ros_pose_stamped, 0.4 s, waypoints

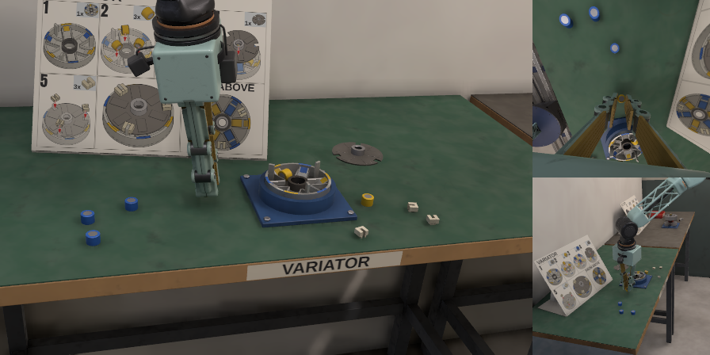R 859 435 50, 9 -16 -98, 96 -27 13, 19. Camera -11 604 529, 84 -26 -47, -25 -96 7
pose: {position: {x: 0.8589, y: 0.4346, z: 0.0502}, orientation: {x: 0.795, y: 0.600, z: -0.011, w: 0.089}}
gripper: {position: 0.0185}

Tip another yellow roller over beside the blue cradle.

pose: {position: {x: 0.8320, y: 0.4208, z: 0.0420}, orientation: {x: 0.687, y: 0.646, z: -0.219, w: 0.250}}
gripper: {position: 0.0093}
